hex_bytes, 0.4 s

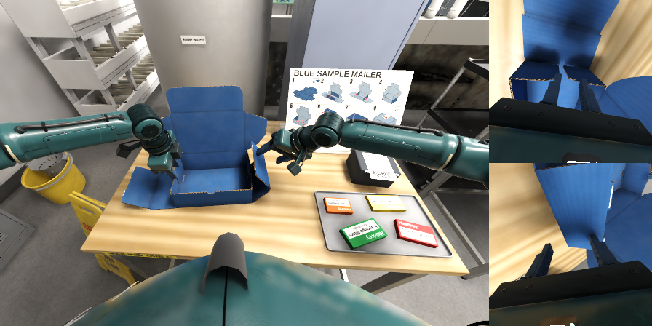R 79 426 429, -51 77 38, -84 -53 -5, 67. L -217 451 395, 0 98 20, -6 -20 98, 32. Base. Head -4 47. Camera 1335, 0 73 68, 100 0 0

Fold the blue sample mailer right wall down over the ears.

89899A9337C680F8116F8800800800800800800B32800800800800800
